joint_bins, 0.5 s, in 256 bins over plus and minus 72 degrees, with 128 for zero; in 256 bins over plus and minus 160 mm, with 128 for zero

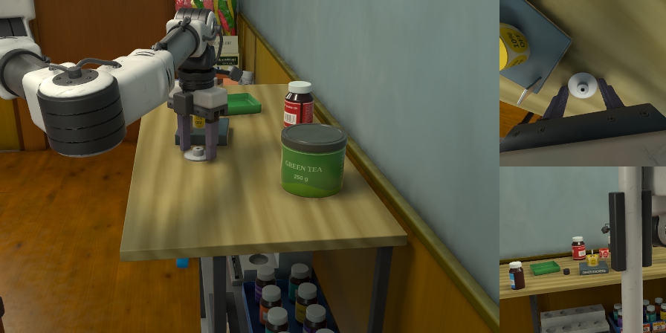R joints 76 86 -83 137 93 -97 -152, 565 -46 17, 0 1 -100, 54 -84 -1, 57. Torso joints 466. Base. Camera 348 -1009 394, 29 87 -39, 95 -31 1

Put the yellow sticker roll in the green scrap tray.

122 137 146 124 146 121 132 133 129 128 128 128
